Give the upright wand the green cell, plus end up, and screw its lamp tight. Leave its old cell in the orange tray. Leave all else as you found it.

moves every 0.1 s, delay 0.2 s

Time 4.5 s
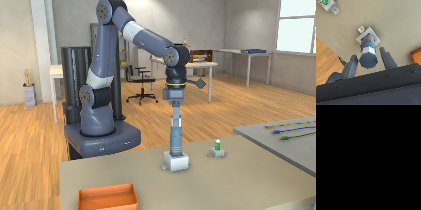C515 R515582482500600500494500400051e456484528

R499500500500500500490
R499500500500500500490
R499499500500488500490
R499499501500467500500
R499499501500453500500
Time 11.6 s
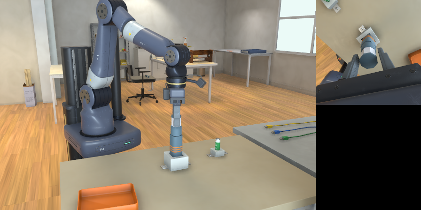C515 R515581482500600500494500400047e456484529

R499500500
R499500500500500500460
R499500500500500500460
R499499500500500500460
hold
R499499500500488500500
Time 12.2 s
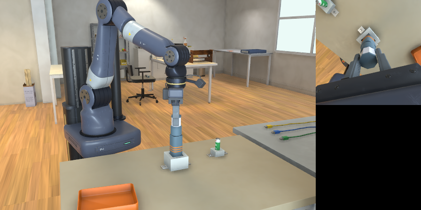C515 R515581482500600500490500401036e456484529

R499499500500467500500
R499499501500453500500
R499499501500449501500
R499499501500448501500
R499499500500448501500
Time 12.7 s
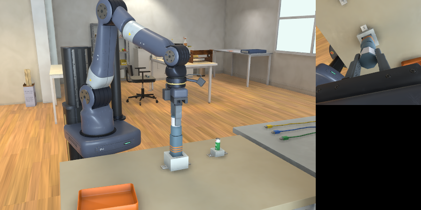C515 R515581482501600500531500405036e456484529

R499499500500448500500
R498499501500448501500
R498499501500448501500
R498499501501448501500
R498499500501448501500
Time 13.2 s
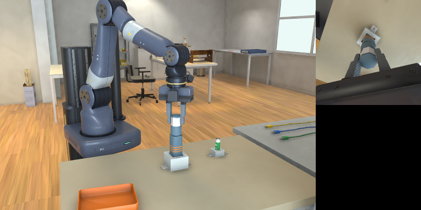C515 R515581482501600500596499473036e456484529

R499499500500447501500
R499499501500448501500
R498499501500449501500
R498499500500449501500
R498499500500448501500
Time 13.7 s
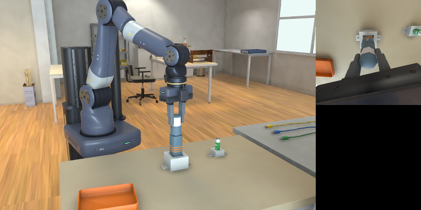C515 R515581482500600500575499566036e456484529

R499499500500447501500
R499499500500449501500
R499499500500448500500
R499499500500448500500
R499499500500449500500
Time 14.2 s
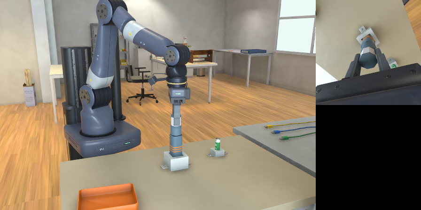C515 R515581482500600500488500599036e456484528

R499499500500448500500
R499499500500448500500
R499499500500448500500
R499499500500449500500
R499499501500447501500
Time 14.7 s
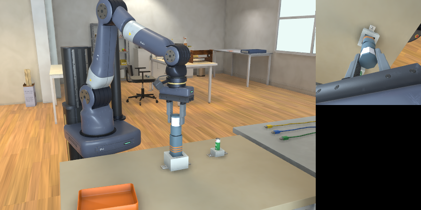C515 R515581482500600500410500545036e456484529

R499499501500447501500
R498499500500448500500
R498499500501460500500
R499499500500480501500
hold
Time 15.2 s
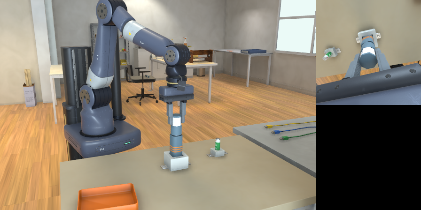C515 R515581482500600499413500451036e456484529

hold
R498499500500500500500
hold
hold
hold
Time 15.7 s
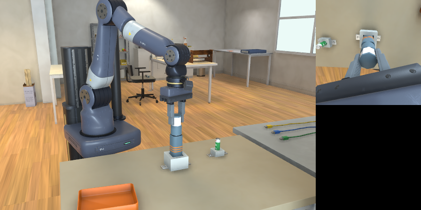C515 R515581482500600500423500437036e456484529

R499499500500500501511
hold
hold
hold
R499500500500512500500
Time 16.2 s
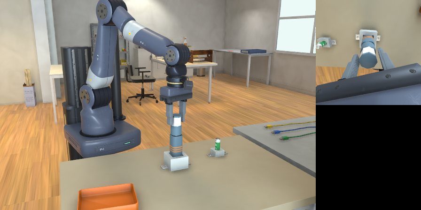C515 R515581482500600500423500437047e456484529

R499500500500532499500
R499500500500546499500
R499499501500552500500
R499499501500552500500
R499499500499553500500
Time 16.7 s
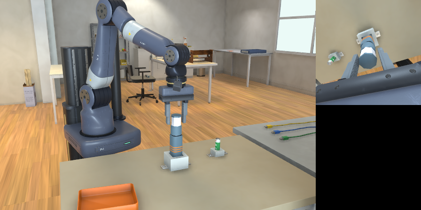C515 R515581482500600500402500482047e456484529

R499500500499551500500
R499500500500551499500
R499500500500552499500
R499499500500552500500
R499499500500551500500
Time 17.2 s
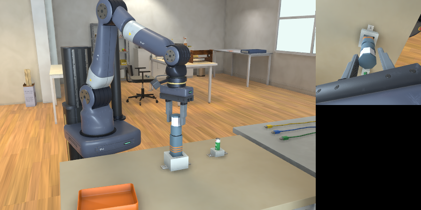C515 R515581482500600500431500573047e456484529

R499499500500551499500
R499499500500552499500
R499500500500552500500
R499500500500552500500
R499500500500552499500
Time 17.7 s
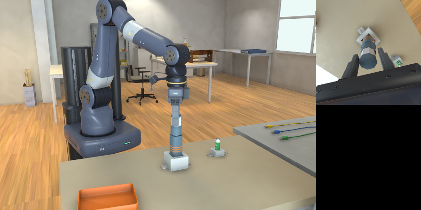C515 R515581482500600500522500598047e456484529

R499499500500551499500
R499499500500552500500
R500499500500552500500
R500500501500552500500
R499500501500551499500
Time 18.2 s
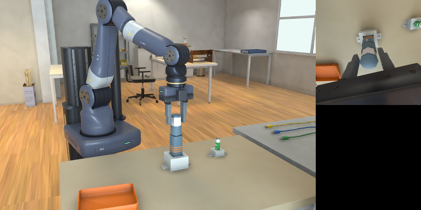C515 R515581482500600500593500536047e456484529

R499500500499551499500
R499499500500553500500
R499499500500552500500
R499499500500552499500
R499499500499551499500
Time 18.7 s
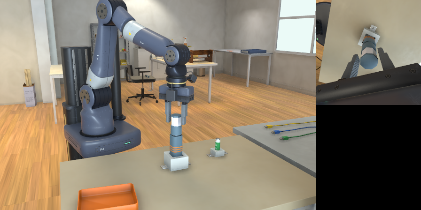C515 R515581482500600500581500442047e456484529

R499499500500551500500
R499500500500552500500
R499500500500541500500
R499500500500519500500
hold
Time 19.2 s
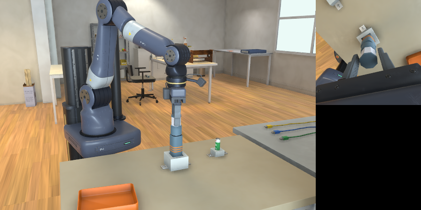C515 R515581482500600500499500400047e456484529

R499499500
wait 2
R499500500500500499460
R499500500500500499460
R499499500500500500460
hold
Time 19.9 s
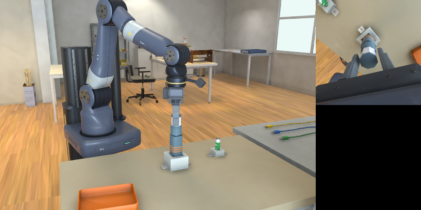C515 R515581482500600500490500401041e456484529

R499499500500496500500
R499499500500478500500
R499499500500459500500
R499499501500450500500
R499499501500448500500
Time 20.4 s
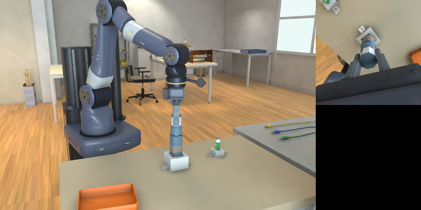C515 R515581482500600500504500400036e456484529

R499499501500448500500
R499499500500448501500
R499499500500449501500
R499499501500448500500
R498499501500447500500
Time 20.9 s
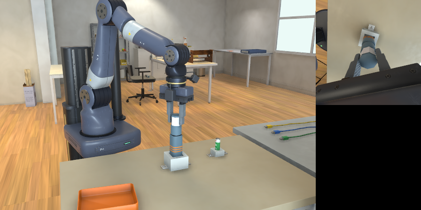C515 R515581482500600500584500447036e456484529

R499499501500449501500
R499499501500448501500
R498499501500448501500
R498499500500447501500
R498499500500449501500
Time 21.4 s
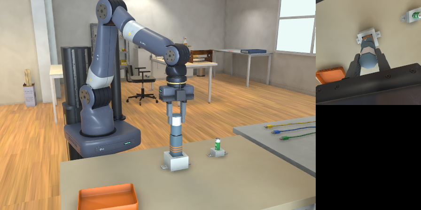C515 R515581482500600500592500540036e456484529

R498499500500449501500
R498499500500449501500
R499499500500448501500
R499499500500448501500
R499499500500448501500
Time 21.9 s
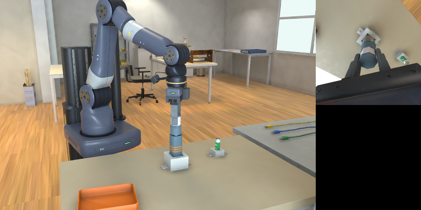C515 R515581482500600500517500598036e456484529

R499499500500449501500
R499499500500448500500
R498499500500448500500
R498499501500448501500
R499499501500448501500
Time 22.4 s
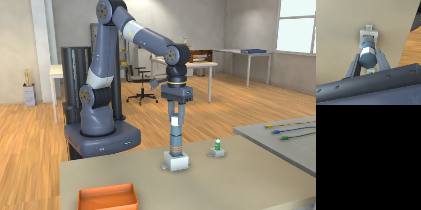C515 R515580482500600500428500569036e456484529

R498499500500447501500
R498499500500447501500
R498499500500448501500
R499499500500452501500
R498499500500469501500
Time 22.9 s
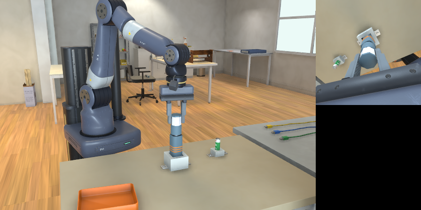C515 R515580482501600500402500478036e456484529

R498499500500488501500
hold
R499499500
R499499500500500501511
hold
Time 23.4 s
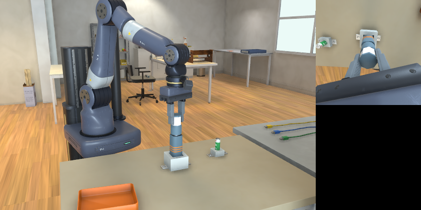C515 R515580482501600500423500436036e456484529

hold
hold
R499500500500504500500
R499500500500522500500
R499499500499541499500
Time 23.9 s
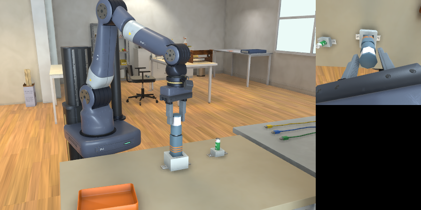C515 R515580482500600500423500436047e456484529

R499499500499551499500
R499499501500553500500
R499500500500551500500
R499500500500552499500
R499499500500552499500
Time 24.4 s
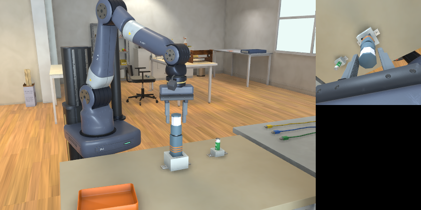C515 R515580482500600500400500503047e456484529

R499499500500551500500
R499500500500551500500
R499500500500551500500
R499499500500552500500
R499499500500552499500
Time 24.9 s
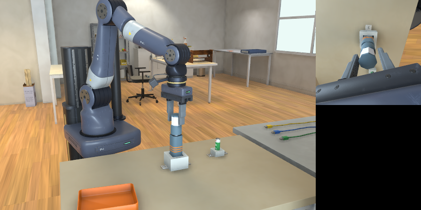C515 R515580482500600500446500584047e456484529

R499500501500552499500
R499500500500552500500
R499499500500552500500
R499499500500549500500
R499499500500530500500
